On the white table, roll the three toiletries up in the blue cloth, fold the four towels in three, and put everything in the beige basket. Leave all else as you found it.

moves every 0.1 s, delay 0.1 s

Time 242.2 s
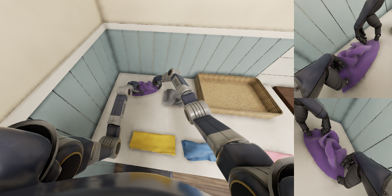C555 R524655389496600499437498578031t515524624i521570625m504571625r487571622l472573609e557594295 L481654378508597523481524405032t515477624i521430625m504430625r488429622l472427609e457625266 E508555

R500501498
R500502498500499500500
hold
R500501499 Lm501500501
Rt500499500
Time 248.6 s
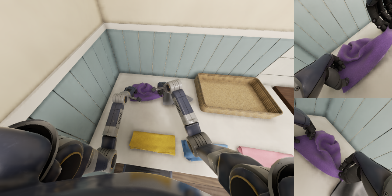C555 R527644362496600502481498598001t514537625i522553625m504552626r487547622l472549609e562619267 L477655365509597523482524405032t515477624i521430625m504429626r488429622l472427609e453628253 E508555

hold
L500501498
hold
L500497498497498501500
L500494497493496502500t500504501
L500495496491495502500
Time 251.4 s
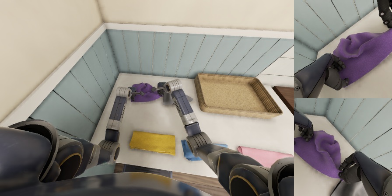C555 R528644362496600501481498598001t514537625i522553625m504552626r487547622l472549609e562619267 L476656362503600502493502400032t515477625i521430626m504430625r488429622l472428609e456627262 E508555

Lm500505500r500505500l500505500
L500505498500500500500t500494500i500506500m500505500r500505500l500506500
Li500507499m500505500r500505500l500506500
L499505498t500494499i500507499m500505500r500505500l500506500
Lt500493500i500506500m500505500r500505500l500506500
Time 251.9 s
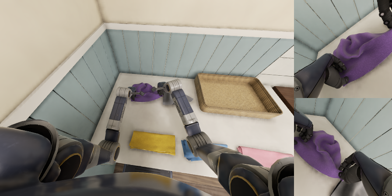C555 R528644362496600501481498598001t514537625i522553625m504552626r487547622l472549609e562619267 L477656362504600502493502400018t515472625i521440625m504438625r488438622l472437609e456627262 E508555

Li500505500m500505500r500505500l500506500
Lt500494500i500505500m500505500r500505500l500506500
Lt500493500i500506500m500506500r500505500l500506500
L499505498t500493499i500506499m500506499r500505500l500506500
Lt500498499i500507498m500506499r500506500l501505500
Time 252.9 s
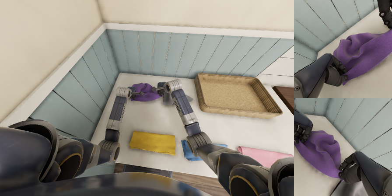C555 R527644362496600501481498598001t514537625i522553625m504552626r487547622l472549609e562619267 L476656362504600502493503400004t515466625i521448626m504446626r488453622l473451610e456627261 E508555

L500505498t501485495
Li499507497
hold
hold
hold
L500501498t501482494i499509496m500505498
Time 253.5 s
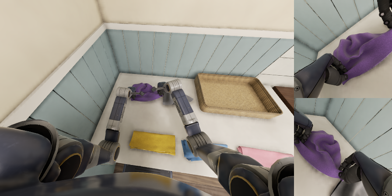C555 R528644362496600501481498598001t514537625i522553625m504552626r487547622l472549609e562619267 L477656362504600502493503400003t515464625i521448626m504446625r488453622l473451610e456627261 E508555

L500497498i499510496
L500493498t502482494
L500491499
L500494499
hold
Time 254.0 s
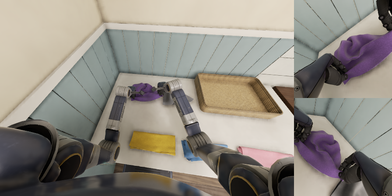C555 R528644362496600501481498598001t514537625i522553625m504552626r487547622l472549609e562619267 L477654361504600502493502400002t515464625i522448626m504446626r488453622l473451610e456626262 E508555

hold
L500499499
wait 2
R500495497501503500500 L498491501501501500500
R500490496502506500500 L496482504502502500500
R499485496503508500500 L495475506502504500500
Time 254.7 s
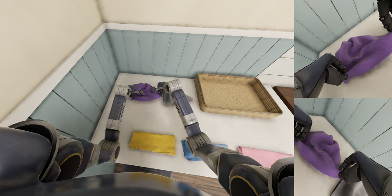C555 R528643361496600502484497599001t514537625i522553625m504552626r487547622l472549609e562619266 L476651362504600503492503400002t515464625i522448626m504446626r488453622l473451610e456626262 E508555

R499482496503509501500 L494471507503505499500
R498480498504508501500 L494469509504504499500
R498478499504506500500 L494469509504503499500
R497476502505505500500 L495469510505502499500
R496476504506504500500 L495470510506502499500
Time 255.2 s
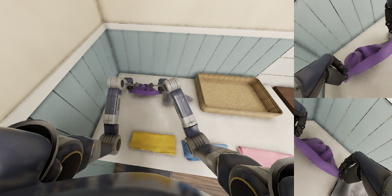C555 R527632361496599510498490599001t514537625i522553625m504552626r487547622l472549609e560619266 L473635367505599509485510402002t515464625i522447626m504446626r488453622l473451610e457625269 E508555

R495474506506503499500 L495470510506502499500t501482494
R494473507506503499500 L495469510506502499500
R494472508506504500500 L495470511506502499500
R494471509506504500500 L495470511506502499500
R495471509507503500500e499490515 L496469510506502499500
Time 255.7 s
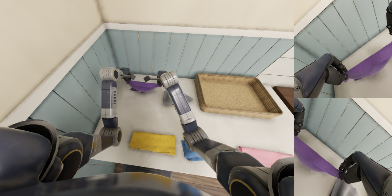C555 R524617366498598522506478597001t514537624i522553625m504552626r487547622l472549609e559616272 L470618374508598520481521404002t515463625i522447626m504445626r488453622l473451610e457622277 E508555

R496472508507502500500 L497469510507501499500
R498471507506502500500 L497469510507500499500
R497471507506501500500t503515495 L497469509507500499500
R497470508507500499500 L497469509507500499500
R497470508507500499500 L498469509507500499500
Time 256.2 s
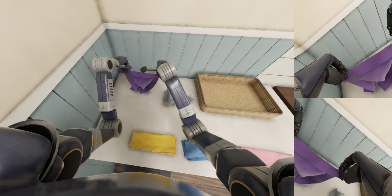C555 R522601371500594534509466594000t514537624i522553625m504552626r487547622l472549609e557611279 L468601381510594532481534408002t515463625i522447626m504445626r488453622l473451610e457617286 E508555

R498470508507501500500 L498469509506500498500
R498469509507501500500 L498469508506500498500
R498468509507500499500 L498469508507500499500
R499469509507500499500 L498470508507500499500
R499471508506500500500 L499472507506500499500
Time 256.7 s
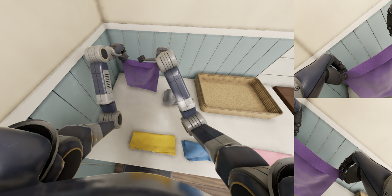C555 R520584377501589546508454589000t514538624i522553625m504553626r487547622l472549609e556605286 L467584386513589544482545413002t515463625i522447626m504445626r488453622l473451610e458611294 E508555

R499474507506500500500 L499474506506500499500
R499479505505501500500 L500480505505500499500
R500485503503501500500 L500486503503500499500
R501492501 L500492500
R501497500501500500500
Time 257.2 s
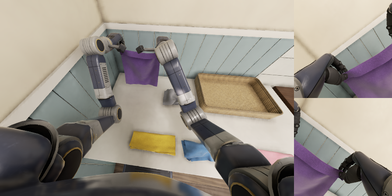C555 R520573381502585553509447585000t514538624i522553625m504553626r487547622l472549609e554599291 L467573390515585551482553417002t515463625i522447626m504445626r488453622l473451610e458607299 E508555

L501499499
hold
hold
hold
hold
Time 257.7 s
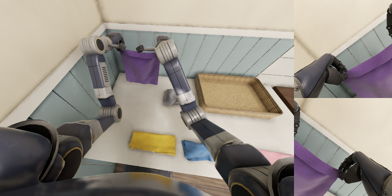C555 R520573381502585553509447584000t514538624i522553625m504553626r487547622l472549609e554599291 L467573390515585551482553417002t515463625i522447626m504445626r488453622l473451610e458606300 E508555

hold
R501499498 L501499498
hold
hold
hold
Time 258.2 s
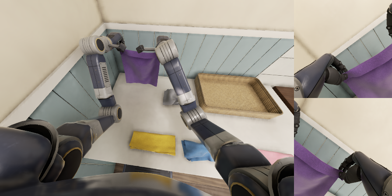C555 R520572381502585553509447584000t514538624i522553625m504553626r487547622l472549609e554599291 L467573390515585551482553417002t515463625i522447626m504445626r488453622l473451610e458606300 E508555

hold
hold
hold
hold
hold
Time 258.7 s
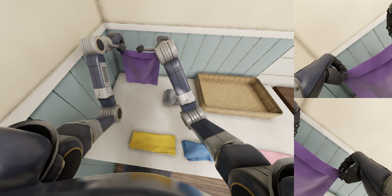C555 R520573381502585553509447584000t514538624i522553625m504553626r487547622l472549609e554599291 L467573390515585551482553417002t515463625i522447626m504445626r488453622l473451610e458606300 E508555

hold
hold
hold
hold
hold
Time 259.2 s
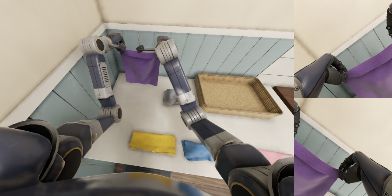C555 R520572381502585553509447584000t514538624i522553625m504553626r487547622l472549609e554599291 L467573390515585551482553417002t515463625i522447626m504445626r488453622l473451610e458606300 E508555

hold
hold
hold
hold
hold
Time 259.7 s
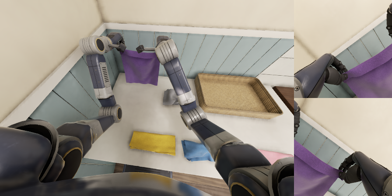C555 R520572381502585553509447584000t514538624i522553625m504553626r487547622l472549609e554599291 L467573390515585551482553417002t515463625i522447626m504445626r488453622l473451610e458606300 E508555

hold
hold
hold
hold
hold
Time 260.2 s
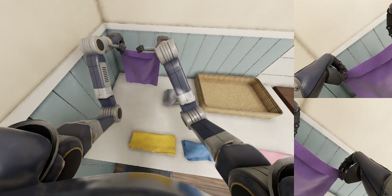C555 R520572381502585553509447584000t514538624i522553625m504553626r487547622l472549609e554599291 L467573390515585551482553417002t515463625i522447626m504445626r488453622l473451610e458606300 E508555

hold
hold
hold
hold
hold
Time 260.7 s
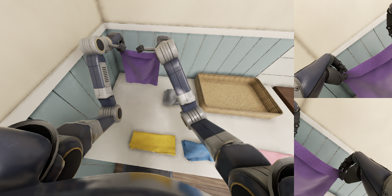C555 R520572381502585553509447584000t514538624i522553625m504553626r487547622l472549609e554599291 L467573390515585551482553417002t515463625i522447626m504445626r488453622l473451610e458606300 E508555

hold
R503499513501500500500 L503499513501500500500
R505499528502500500500 L505499527502500500500
R506500534502500499500e504486510 L505499534503500500500
R506500534503500499500 L505499533504500500500
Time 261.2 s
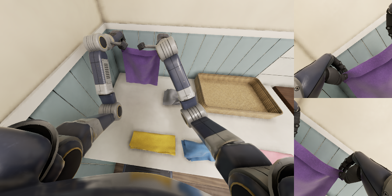C555 R521573390502584554509446584000t514538624i522553625m504553626r487547622l472549609e554597293 L468572398515584552482554418002t515463625i522447626m504445626r488453622l473451610e458604302 E508555

R505499524504500500500 L504499524505500499500
R502501512504499500500 L502501512504500499500
R500511499501500500500 L500511499501500500500
R499523488498500501500 L499522489499500501500
R498524481497500501500 L498523482497500501500
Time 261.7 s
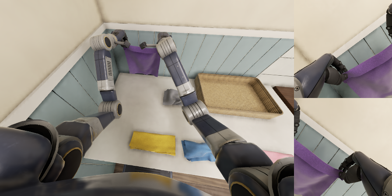C555 R523577398503582557508443582000t514538624i522553625m504553626r487547622l472549609e555594294 L469576406515582555482557420002t515462625i522447626m504445626r488453622l473451610e458602303 E508555

R498519477495500500500 L497519477495500501500
R497514473494500500500 L497515472494500501500
R496513470494500501500 L496513470494500501500
R496513469495500501500 L496513470495500501500
R496514471495500500500 L496514471495500501500
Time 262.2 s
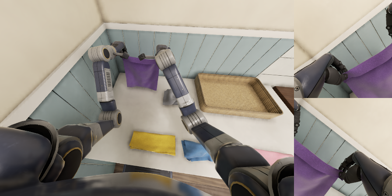C555 R521587384501587549509451587000t514538624i522553625m504553626r487547622l472549609e556603288 L467586393514587547482549415002t515463625i522447626m504445626r488453622l473451610e457611295 E508555

R496516473494500500500 L496516473495500501500
R496518474495500501500 L496518474495500501500
R497519474495500501500 L497519474495500501500
R497519474495500500500 L497519474495500501500
R497519475495500500500 L497519475495500501500
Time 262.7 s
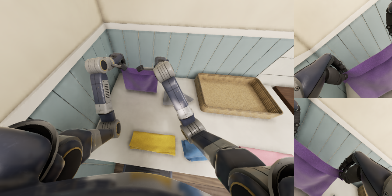C555 R518597369500591540509460591000t514538624i522553625m504553626r487547622l472549609e555611280 L465597378512591539481541411002t515463625i522447626m504445626r488453622l473451610e456618285 E508555

R497520475495500500500 L497520475495500501500
R497521476495500500500 L497521476495500501500
R497521476495500501500 L497521477495501501500
R497521477495500501500e504509485 L497521477495501501500
R497522477494500500500 L497522478494500501500
